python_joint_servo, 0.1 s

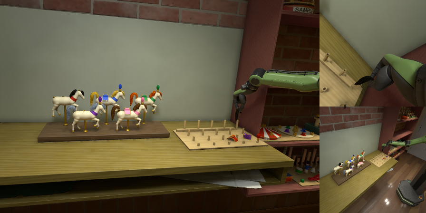R joints 33 38 50 -59 33, 552 -607 127, -11 -17 -98, 63 -78 6, 0, tips 15 36 124, 16 58 125, 7 44 64, -10 42 56. Torso joints 811. Base. Camera 604 657 412, 29 -92 -25, -95 -32 7
arm.servo_j([0.576, 0.655, 0.867, -1.029, 0.584])
arm.gripper.move(0.000)
arm.move_thumb(0.015, 0.036, 0.124)
arm.move_index(0.016, 0.058, 0.125)
arm.move_middle(0.007, 0.044, 0.064)
arm.move_ring(-0.010, 0.042, 0.056)
torso.move(0.811)
base.move(0.000, 0.000, 0.000)

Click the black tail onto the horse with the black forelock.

arm.servo_j([0.613, 0.676, 0.971, -1.216, 0.580])
arm.move_thumb(0.016, 0.046, 0.121)
arm.move_index(0.018, 0.048, 0.122)
arm.move_middle(0.007, 0.045, 0.063)
arm.move_ring(-0.010, 0.043, 0.055)
